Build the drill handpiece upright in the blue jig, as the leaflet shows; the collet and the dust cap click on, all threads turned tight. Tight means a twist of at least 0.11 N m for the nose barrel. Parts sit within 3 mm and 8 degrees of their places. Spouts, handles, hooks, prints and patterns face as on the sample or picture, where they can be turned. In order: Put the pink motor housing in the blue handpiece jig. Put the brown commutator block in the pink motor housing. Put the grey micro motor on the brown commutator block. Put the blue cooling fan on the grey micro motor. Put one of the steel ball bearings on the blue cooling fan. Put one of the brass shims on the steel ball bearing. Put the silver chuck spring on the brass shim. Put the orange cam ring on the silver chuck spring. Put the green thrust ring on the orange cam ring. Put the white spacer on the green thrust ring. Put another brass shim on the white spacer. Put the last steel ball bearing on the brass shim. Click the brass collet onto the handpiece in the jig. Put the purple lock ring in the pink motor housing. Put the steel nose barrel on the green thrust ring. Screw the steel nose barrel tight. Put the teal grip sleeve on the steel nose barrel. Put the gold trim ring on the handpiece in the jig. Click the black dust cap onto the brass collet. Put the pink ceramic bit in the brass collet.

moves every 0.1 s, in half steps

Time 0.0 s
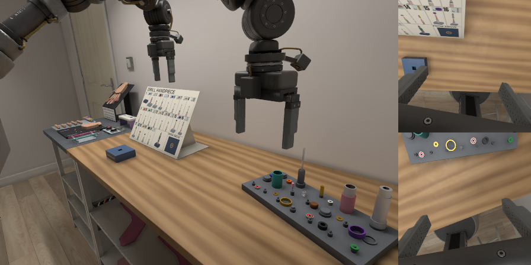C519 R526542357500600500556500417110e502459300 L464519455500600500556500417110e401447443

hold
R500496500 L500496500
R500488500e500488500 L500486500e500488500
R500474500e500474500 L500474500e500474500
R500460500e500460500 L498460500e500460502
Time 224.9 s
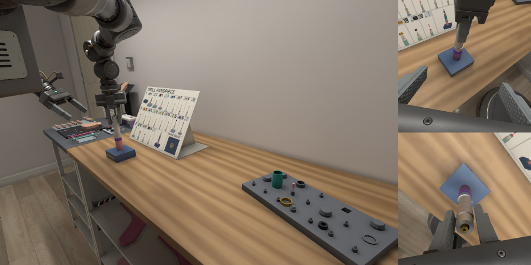C519 R406562476500600499595500531030e440471431 L372549471574568499499500400110e273468446

R500500500500386500500
R500500500502384500500
R500500500502384500500
R500498498500384500500
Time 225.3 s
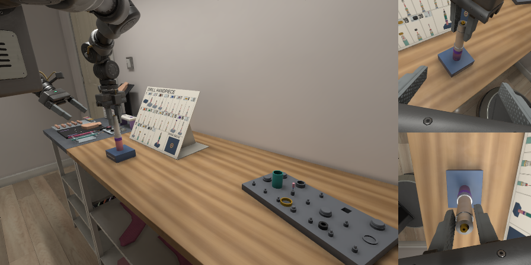C519 R406562476500600500545500589030e439466431 L372549471574568499499500400110e273468446

R500498498500386500500e498490500
R500500500500384500500e500498502
R500500500500384502500e504502500
R500500500500382500500e500500502
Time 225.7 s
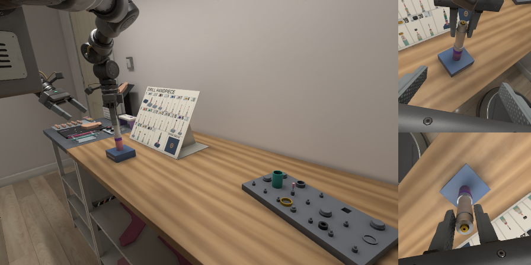C519 R405562476500600500468500595030e439464431 L372549471574568499499500400110e273468446

R502500500500384500500e500502500
R500500500500384500500e500500502
R500500500500386502500e500496500
R500498500502384502500e504496498
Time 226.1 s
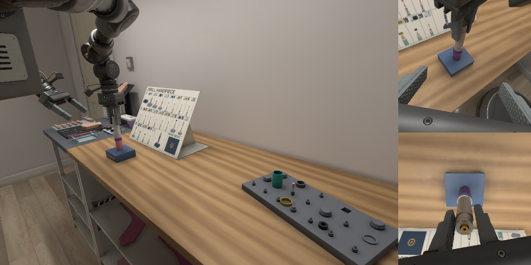C519 R405562476499600499410500544030e439464431 L372549471574568499499500400110e273468446

R502498500502384500500e504500500
R502502498502384500500e504502500
R500504498500384500500e500506500
R500496502500384500500e500498502
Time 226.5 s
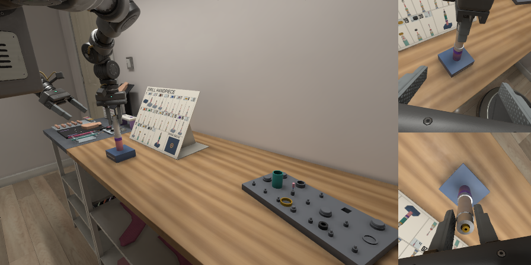C519 R406562476500600500405499468030e439464431 L372549471574568499499500400110e273468446

R498498500500382500500
R498500498500382500500e498498502
R500500500500384500500e500502502
R502500500500386502500e504504500
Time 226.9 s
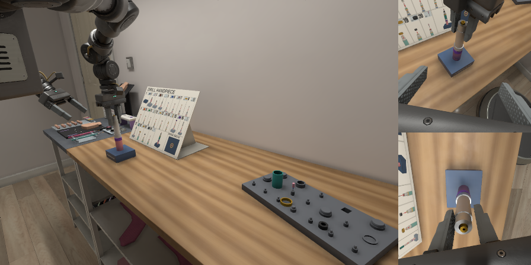C519 R405562476500600499457499410030e439464431 L372550471574568499499500400110e273469446

R502498502500386500500e500498502
R502500500502384500500e504502500
R500502498500384500500
R500498500500400500500
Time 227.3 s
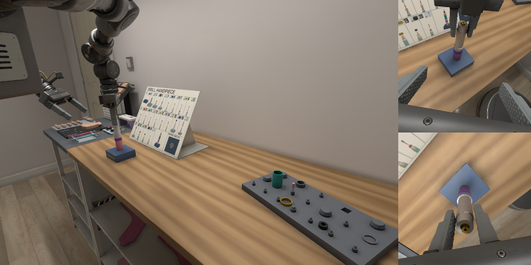C519 R406562476500600499533500406030e439464431 L372549471574568499499500400110e273468446

R500500498500426500500
R500500498500458500500
R500498500500480500500
R500500500
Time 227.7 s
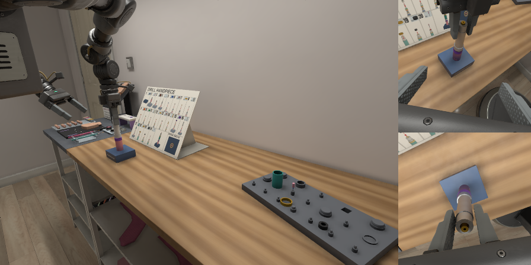C519 R406562476500600499557500418030e437461431 L372549471574568499499500400110e273468446

hold
R500500500500502500471
hold
hold
hold
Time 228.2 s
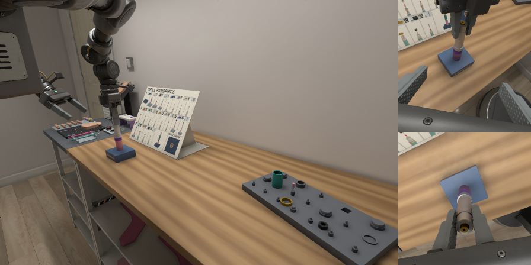C519 R406562476500600499557500418023e437461431 L372549471574568499499500400110e273468446

hold
hold
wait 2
R500502498500514500500
R500504498500536500500
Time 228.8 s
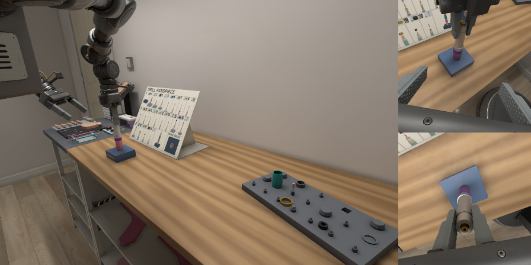C519 R405562476500600500555500416023e437461431 L372549471574568499499500400110e273468446

R500504500500568500500
R500504500498596502500
R502504500498612502500
R500504498500616500500
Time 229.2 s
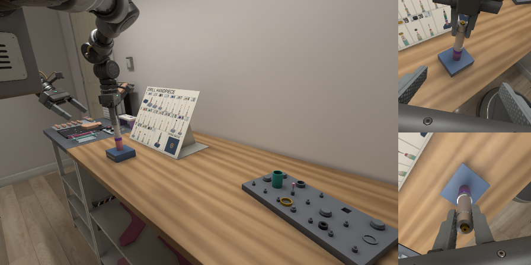C519 R406562476500600500510500401023e439465431 L372549471574568499499500400110e273468446

R500504498500616500500
R500504498500618500500
R500504500498618502500
R500504500498618502500e504522498
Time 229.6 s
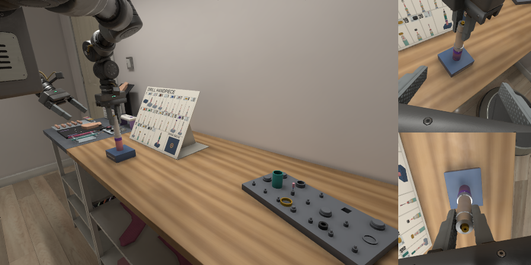C519 R406562476500600500429500429023e441471431 L372549471574568499499500400110e273468446

R500504500498618502500e502510498
R500504498500618500500e500504502
R500504498500616500500e502500500
R500504498500616500500e502500500
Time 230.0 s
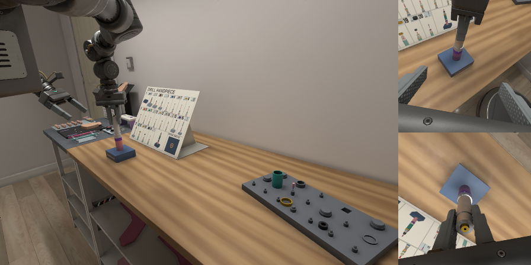C519 R406562476500600501400500501023e441472431 L372549471574568499499500400110e273468446

R500504500498616502500e498502502
R500504500498616502500e498502502
R498504500498618500500e496504498
R498504498500618500500e500504500 Le500498502
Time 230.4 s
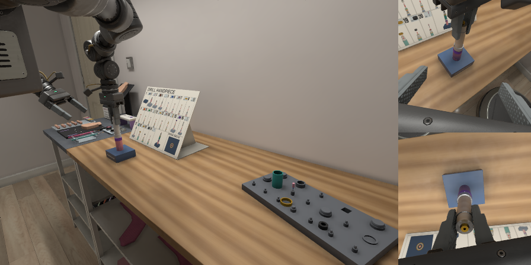C519 R406562476500600500429500571023e441471431 L372549471574568499499500400110e273468446

R498504498500618500500e500506500
R500504500500616502500e502502500
R500504500498616502500e496504502
R500504500500616502500e502502502
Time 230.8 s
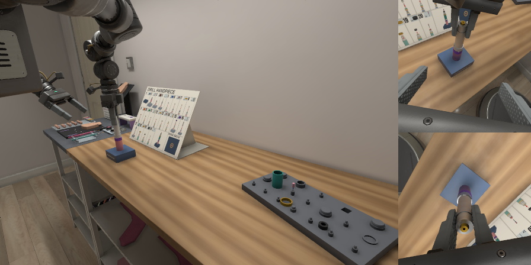C519 R406562476500600500502500600023e440472431 L372549470574568499499500400110e273468446

R500504500500616500500e502502498
R500504500500616500500e500502500
R500504500500616500500e500504500
R500504500500616500500e498502502
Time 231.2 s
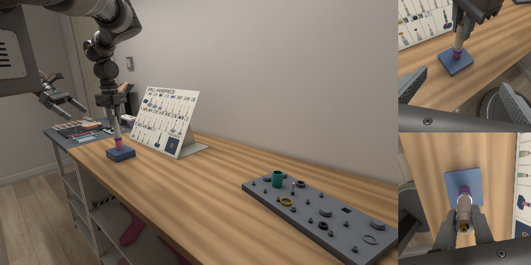C519 R406562476500600500572500570023e440472431 L372549471574568499499500400110e273468446

R500504500500618500500e500500498
R500504500500610500500
R500502500500586500500e502508498
R500500500500560502500
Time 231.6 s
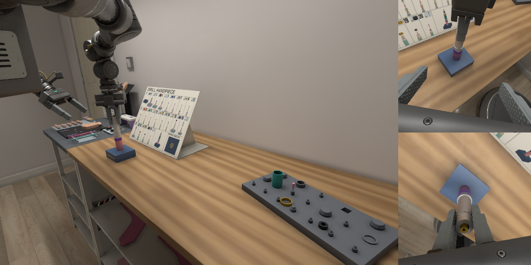C519 R405562476500600500600500504023e440473431 L372549471574568499499500400110e273468446

R502500500500530502500
hold
R500500500
hold
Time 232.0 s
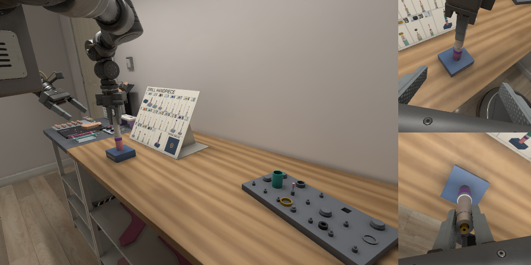C519 R406562476500600500600500491023e441473431 L372549471574568499499500400110e273468446

hold
R500500500500500500510
R500500500500500500507
hold
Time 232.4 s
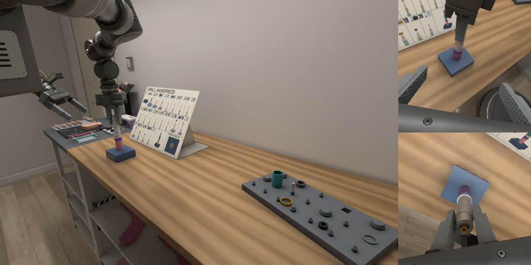C519 R406562476500600500600500491033e441473431 L372549471574568499499500400110e273468446

hold
R500500500500492500500
R500500500500476500500
R500498500500450500500
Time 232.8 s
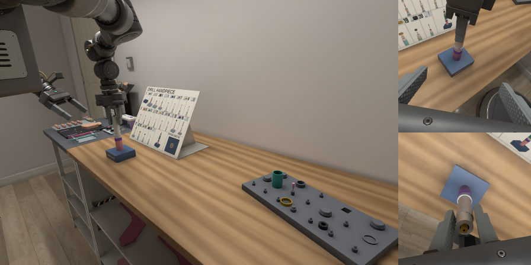C519 R406562476500600500600500495030e441473431 L372549471574568499499500400110e273468446

R500498498500418500500
R500500498500394500500
R500500500500386500500e492472500
R500500500500386500500
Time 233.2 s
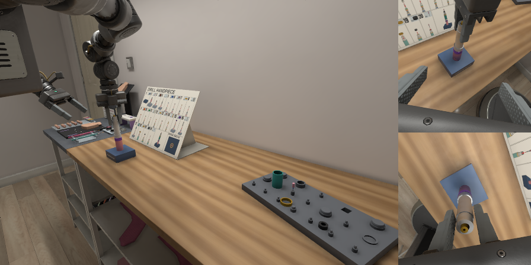C519 R406562476500600500582500558030e440469431 L372549471574568499499500400110e273468446

R500500500500384500500
R500500498500384502500
R500498500500384502500e498486500
R500498500500384500500e498496502
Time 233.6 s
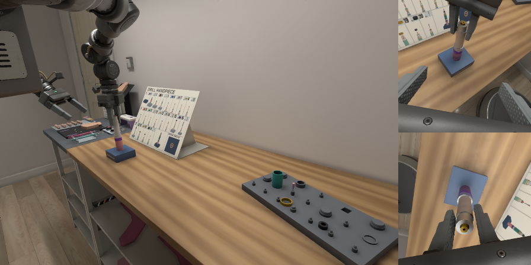C519 R406562476500600499516501599030e439464431 L372549471574568499499500400110e273468446

R500500500502386500500
R500500500502384500500e504498502
R500498500500384500500e502500502
R500500498500384500500e504508502
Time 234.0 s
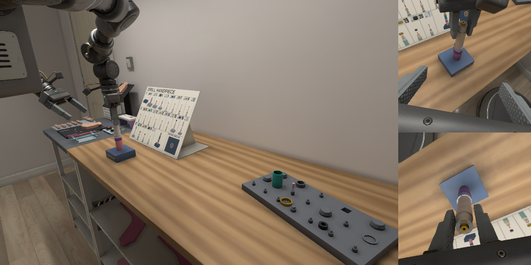C519 R405562476500600500442500581030e439464431 L372549471574568499499500400110e273468446

R500500500500384500500
R502498500500386502500e504496502
R500502500500384500500e498500502
R502500500502384500500e506504500
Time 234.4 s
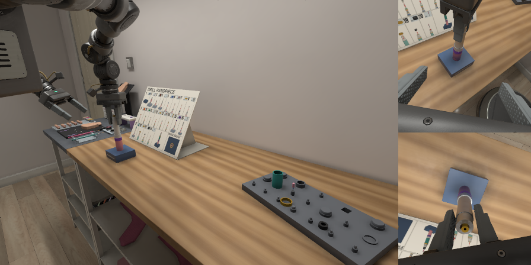C519 R406562476500600499401500516030e439464431 L372549471574568499499500400110e273468446

R500500500502384500500e502500500
R500500500500384500500e500500502
R500500500500384500500e498498502
R500500500500384500500e498502500
